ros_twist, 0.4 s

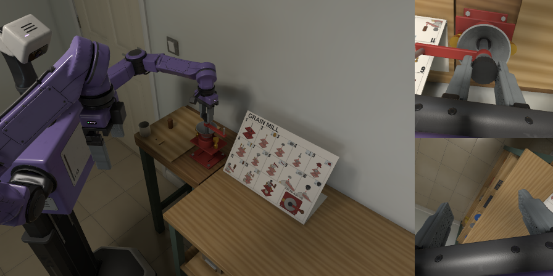R 354 -232 601, 0 0 -100, 0 100 0, 94. L 521 361 246, 0 0 -100, -74 68 0, 34. Base. Camera 606 -742 1085, -6 75 -66, 100 7 -1

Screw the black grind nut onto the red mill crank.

right_twist: {linear: {x: 0.000, y: 0.000, z: 0.000}, angular: {x: 0.00, y: 0.00, z: 0.00}}
right_gripper: {position: 0.094}
left_twist: {linear: {x: -0.002, y: 0.000, z: -0.001}, angular: {x: 0.00, y: 0.00, z: -0.80}}
left_gripper: {position: 0.026}
cmd_vel: {linear: {x: 0.000, y: 0.000}, angular: {z: 0.000}}
